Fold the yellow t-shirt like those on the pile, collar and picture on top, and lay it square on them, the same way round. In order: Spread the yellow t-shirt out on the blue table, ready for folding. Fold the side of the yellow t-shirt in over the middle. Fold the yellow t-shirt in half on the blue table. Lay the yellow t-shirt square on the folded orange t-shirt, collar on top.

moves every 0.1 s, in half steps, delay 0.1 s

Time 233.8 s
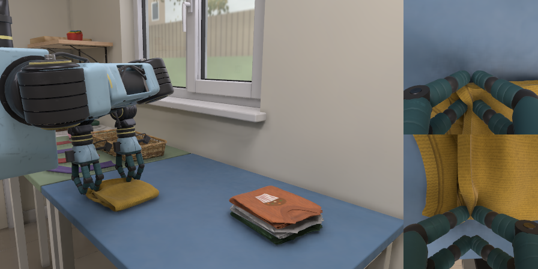C512 R417589478510599491572486432000t519492629i519508629m481506628r481494628e470508441 L443589505511599490572486433006t519512631i519489631m481488631r481512631e365516530

R497496503t500491502i500509502m500511503r500489503 L495496502t500506500i500493500m500494500r500507500
R494498504t500489502i500511502m500512502r500488502 L494498504t500505500i500494500m500496500
R491498505t500489501i500512502m500512502r500488502 L491498505t500505500i500494500m500495500r500504500
R490498509i500507501m500508501r500492501 L490498507501502503500t500505500i500494500m500495500r500504500
R489498510502502501500t500496500i500506500m500506500r500494500 L489498506t500504500r500504500
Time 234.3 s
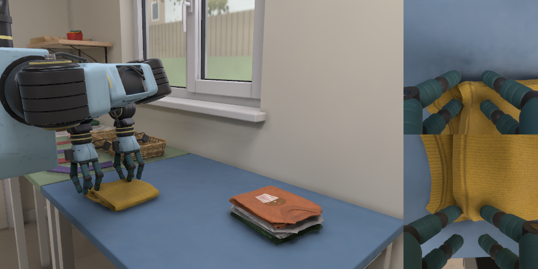C512 R416589479510599490572486433022t519480631i519519631m481518631r481482631e469509441 L442589506511599490572486433022t519519631i519481631m481481632r481519631e364516530

R487498510t500497500i500504500m500505500r500495500 L488498508t500504500i500496500m500496500r500504500
R488498508 L489498506
R491498505t500498500 L491498505
R495498502 L495498502
R497500501
